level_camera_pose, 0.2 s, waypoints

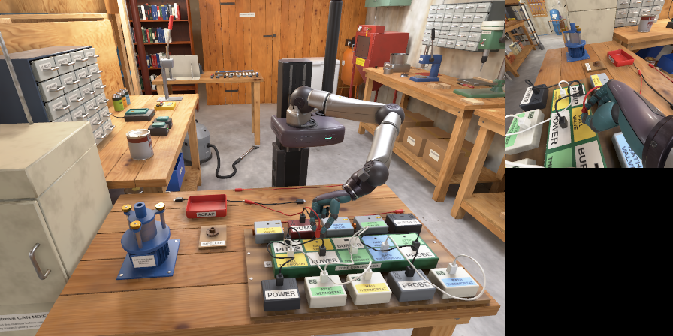R 191 567 717, -32 76 -56, -90 -5 44, 2, tips 15 34 124, 16 57 125, 7 45 63, -10 42 56, -22 41 51. Base. Camera 670, -1 45 89, 100 1 0
R548642429468576444410495544002t500500500i500500500m500500500r500500500l500500500 B500500500

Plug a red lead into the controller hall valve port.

R548642429468576444410495544000t501513496i502489495
